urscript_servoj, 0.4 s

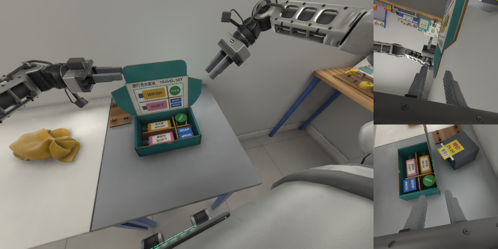R joints 102 65 -103 83 -46 71 -71, 494 -284 1019, 11 66 -74, 99 -16 1, 33. L joints 76 26 -80 54 -15 71 90, 548 16 1051, -16 -98 -7, 99 -16 -5, 30. Torso joints 404. Base. Head -23 50. Camera 111 -30 1272, 59 -25 -77, -38 -92 0
servoj([1.7779, 1.1417, -1.8039, 1.4459, -0.7960, 1.2431, -1.2467]) # right
rq_move(178) # right
servoj([1.3200, 0.4587, -1.3935, 0.9501, -0.2650, 1.2473, 1.5623]) # left
rq_move(185) # left
set_torso([0.404])
set_base([0.000, 0.000, 0.0000])
set_head([-0.3952, 0.8800])

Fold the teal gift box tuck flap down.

servoj([1.3243, 0.4065, -1.4019, 0.9234, -0.2694, 1.2234, 1.5851]) # left
rq_move(242) # left
set_base([0.000, 0.000, 0.0003])
